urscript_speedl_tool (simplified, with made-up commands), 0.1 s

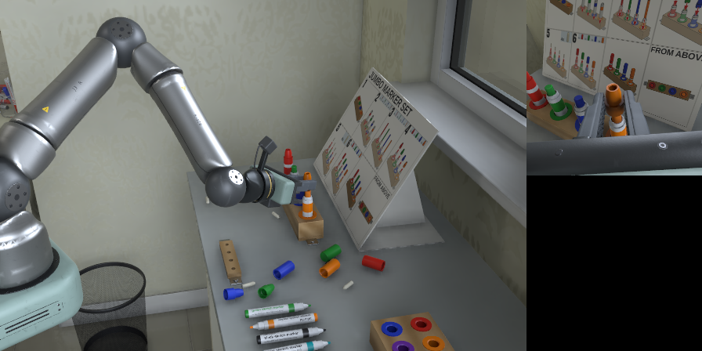R 76 634 1202, 72 31 63, 66 0 -75, 21. Base. Camera 763, -1 46 89, 100 2 0

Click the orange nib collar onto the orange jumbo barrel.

speedl(in_tool([-0.010, 0.000, 0.003, 0.00, 0.09, -0.01]), a=5)
rq_move(255)
set_base([0.000, 0.000, 0.00])
